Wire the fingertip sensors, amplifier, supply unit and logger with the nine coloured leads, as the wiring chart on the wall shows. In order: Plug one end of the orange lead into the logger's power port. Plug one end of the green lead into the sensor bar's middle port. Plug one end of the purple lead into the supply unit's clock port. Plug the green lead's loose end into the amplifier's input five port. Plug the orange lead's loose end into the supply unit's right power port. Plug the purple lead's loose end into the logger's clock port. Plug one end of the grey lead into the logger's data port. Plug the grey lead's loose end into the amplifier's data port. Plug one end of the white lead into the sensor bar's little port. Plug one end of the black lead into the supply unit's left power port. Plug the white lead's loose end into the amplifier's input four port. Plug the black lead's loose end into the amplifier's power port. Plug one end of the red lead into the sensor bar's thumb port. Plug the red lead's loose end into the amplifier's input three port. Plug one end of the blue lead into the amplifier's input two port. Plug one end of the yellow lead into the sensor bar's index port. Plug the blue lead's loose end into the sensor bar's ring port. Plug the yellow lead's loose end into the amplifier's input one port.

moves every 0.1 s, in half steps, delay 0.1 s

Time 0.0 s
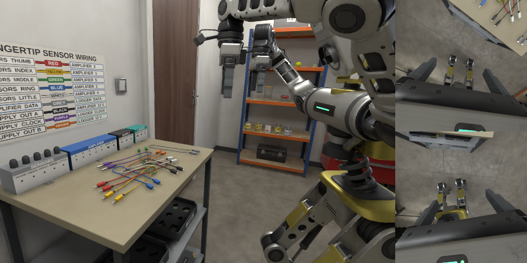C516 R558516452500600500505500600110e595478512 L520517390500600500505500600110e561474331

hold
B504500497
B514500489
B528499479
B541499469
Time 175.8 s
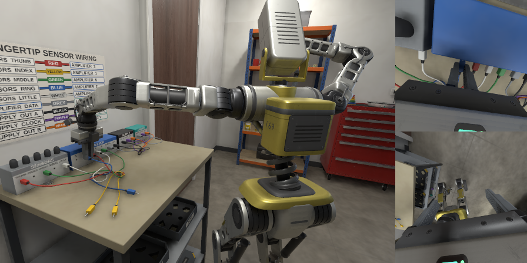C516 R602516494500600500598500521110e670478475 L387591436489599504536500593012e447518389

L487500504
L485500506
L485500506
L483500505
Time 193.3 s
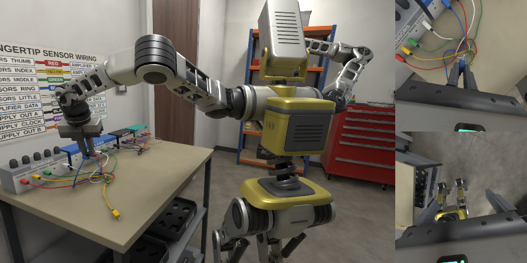C516 R602516494500600500598500521110e670478475 L408571400493595530597500524012e476496359

L437520516500430500500
L437526514500432500500e459482552
L445536513500436502500
L454542511500442502500
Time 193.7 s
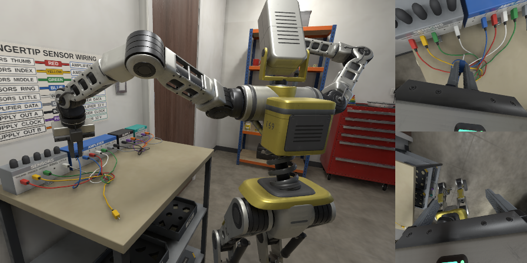C516 R602516494500600500598500521110e670478475 L394575404479595523573499568012e467493368

L465546506500452500500
L475548504500460500500
L477544506500472502500
L472536510500484502500
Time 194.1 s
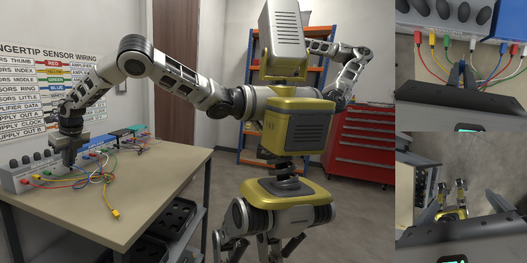C516 R602516494500600500598500521110e670478475 L386585406472595514543500590012e459494378

L470524509500492500500
L474516510
L485508506
L493502503
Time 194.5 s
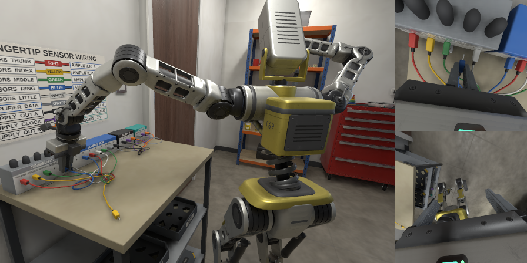C516 R602516494500600500598500521110e670478475 L380591408471595511535500594012e454499383

hold
hold
hold
hold
L496500497
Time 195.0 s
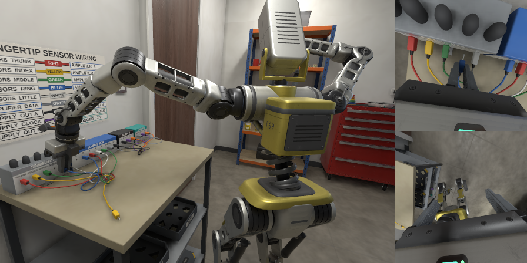C516 R602516494500600500598500521110e670478475 L380591408471595511536500593012e454500383

L493500495
L491500494
L490500496
L490500498
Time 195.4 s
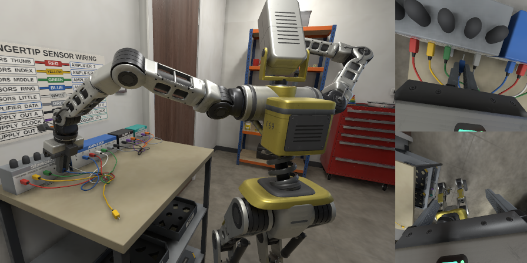C516 R602516494500600500598500521110e670478475 L378591407471595511536500593012e453501383

L489502502
L489500504
L489500504
L489500502
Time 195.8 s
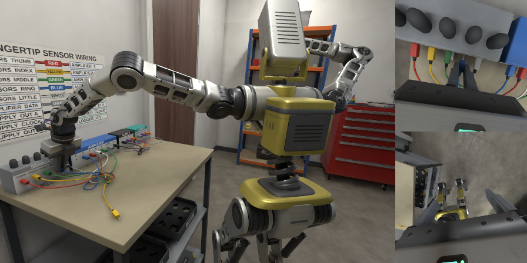C516 R602516494500600500598500521110e670478475 L376591408471595511536500593012e452503384

L487500504
L485500506
L485500506
L485500506
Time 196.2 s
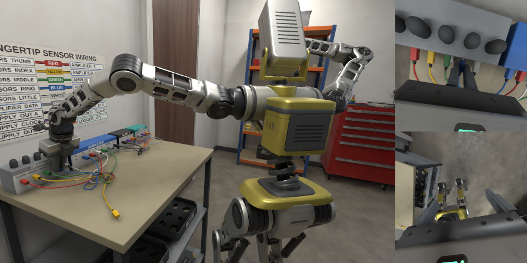C516 R603516494500600500598500521110e670478475 L375591408472595511536500593012e451505385

L481500507
L478500509
L476502508
hold
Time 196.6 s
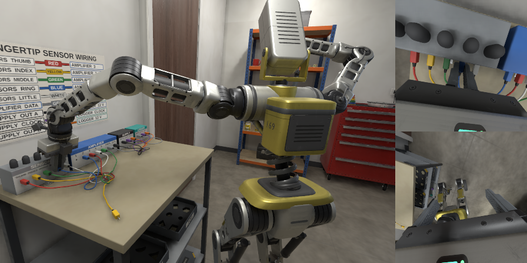C516 R603516494500600500598500521110e670478475 L373591409473596511536500593012e450506386

hold
hold
L491502503
L500502500501500504510
hold
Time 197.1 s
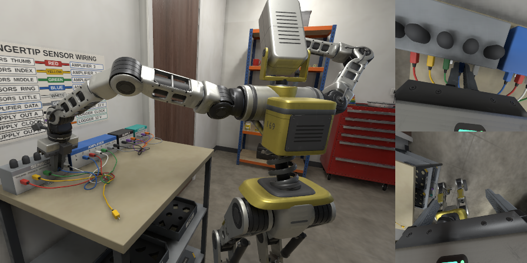C516 R603516494500600500598500521110e670478475 L373591409472596511536500593012e450506386

L500500500
hold
L502496498
L507482497
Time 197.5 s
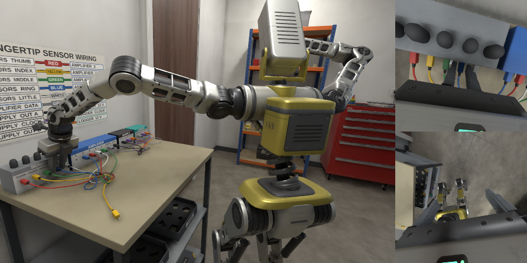C516 R602516494500600500598500521110e670478475 L373591409471595511536500593022e451505386

L511466496
L515456494500494500500
L518452491500486500500e521454495
L525454484500476500500e524444500
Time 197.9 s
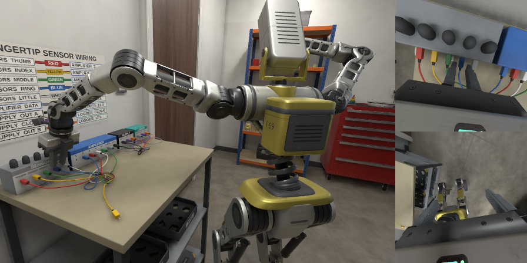C516 R602516494500600500598500521110e670478475 L375585408471595511534500594022e453501383

L534460479500466500500
L545472471500452500500
L555484462500442500500
L562494457500436500500
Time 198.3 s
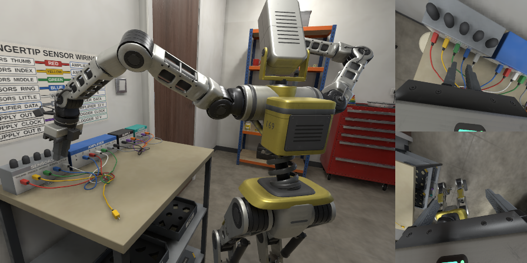C516 R602516494500600500598500521110e670478475 L383576403469595503510500600022e459488384

L564500456500430500503e525444549
L562504457500428500500e517454557
L557504459500428500500e512466551
L557504461502428498500e511476534
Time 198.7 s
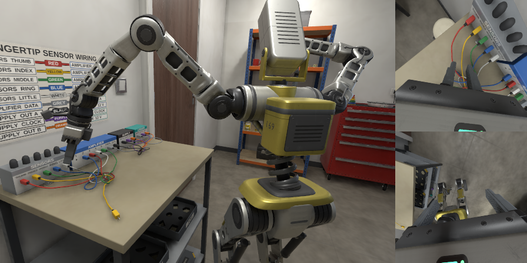C516 R602516494500600500598500521110e670478475 L396576394471595487461500592025e465476394

L557504461502428498500e508484524
L557502463500428500500e508488513
L556502464498428500504e506490513
L556502464500428500500e507494505
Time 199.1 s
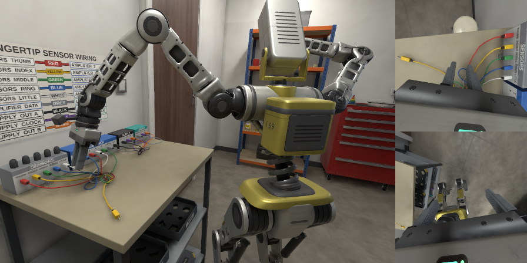C516 R602516494500600500598500521110e670478475 L408577386481595475419500559025e467471400

L558504465500428500500e507496497
L560504465500428500500e508496487
L562504465500428500500e508496485
L563504463500428500500e508496487
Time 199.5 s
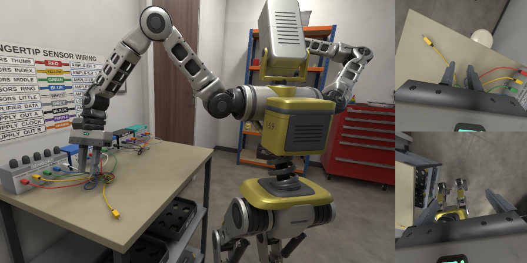C516 R602516494500600500598500521110e670478475 L420577378497595469400500510029e469470399

L565504464500430498500e509498479
L565510464500434498500e508502477
L560520465500438500500e501506480
L549532471500448500500e494514475
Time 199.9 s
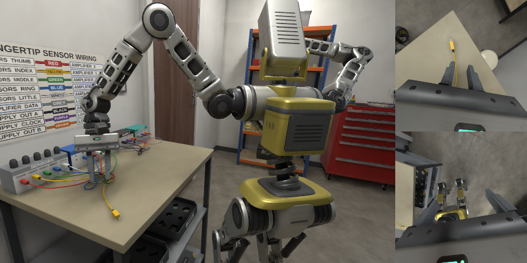C516 R602516494500600500598500521110e670478475 L434579370513595472409500459029e471470395

L536542477500460500500e486522471
L523542483500472500500
L514534490500482500500
L505520495
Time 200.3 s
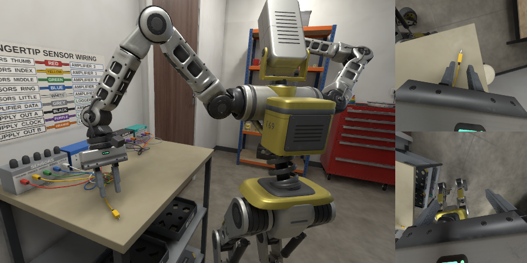C516 R602516494500600500598500521110e670478475 L442587365521595477426500433029e468474390

hold
L500500500
hold
L500502500500500500497
L502518500500502500500
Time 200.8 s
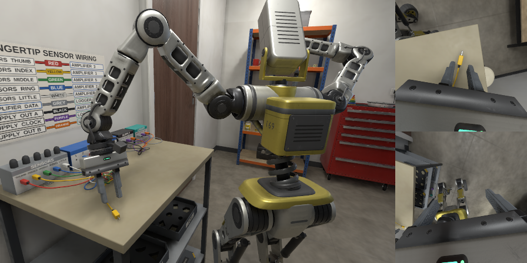C516 R602516494500600500598500521110e670478475 L443589365521595478428500430029e467475390

L504534501
L506540499500502500500
L507536495
L507530495
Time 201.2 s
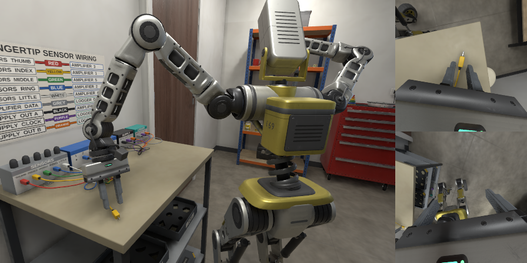C516 R602516494500600500598500521110e670478475 L444595365521595478428500431026e463479390

L505522495
hold
L500502498498500500474
L500500500
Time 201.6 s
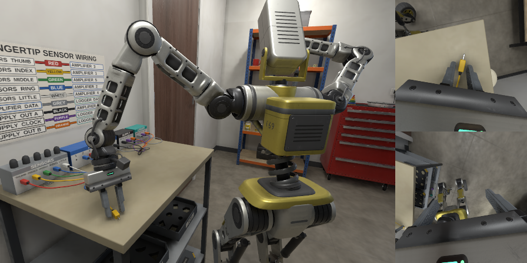C516 R602516494500600500598500521110e670478475 L445600364521595478428500431026e461482389

hold
hold
hold
hold
L500482500
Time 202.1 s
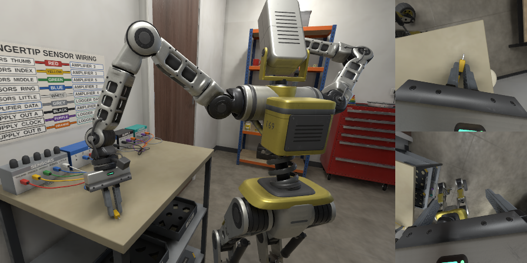C516 R602516494500600500598500521110e670478475 L445600364521595477428500431012e461482390

L500462500502502500500
L498450502500510500500
L495448503500520500500
L491450509500526500500
